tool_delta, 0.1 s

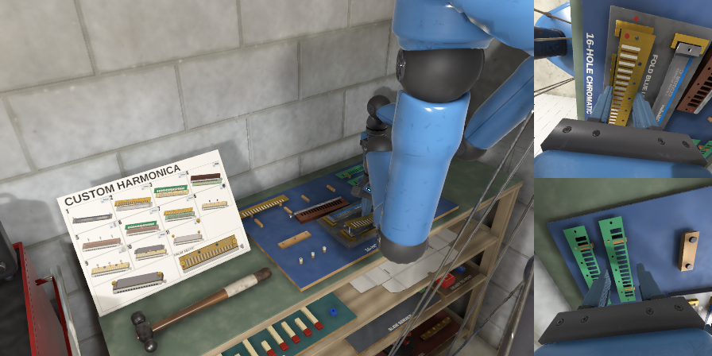R 340 697 1224, 0 100 0, 53 1 -85, 47. L 273 706 939, 0 100 1, -52 -1 85, 37. Base. Camera 757, -2 51 86, 100 5 0

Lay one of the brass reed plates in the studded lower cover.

R500499500 L500500498500497500496 B500500500
